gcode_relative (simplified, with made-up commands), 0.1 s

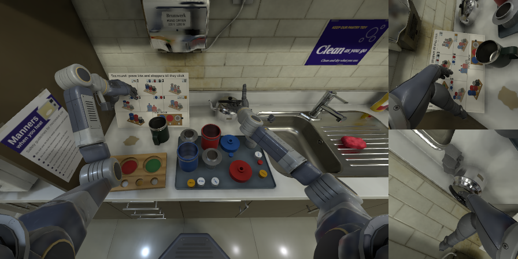R 734 -231 214, 91 1 42, 42 1 -91, 96, tips 15 -16 121, 25 135 106, 5 135 117, -16 131 110, -36 119 90. L 643 319 229, 32 29 -90, -68 74 0, 96, tips 15 12 123, 21 -106 124, 4 -106 125, -13 -107 122, -28 -104 102. Base. Head 0 49. Camera 113 0 650, 66 0 -75, 0 -100 0

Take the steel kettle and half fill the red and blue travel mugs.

T1 G91 G1 X7.7 Y1.0 Z1.2 A0.3 B-1.9 C0.2 S96.0
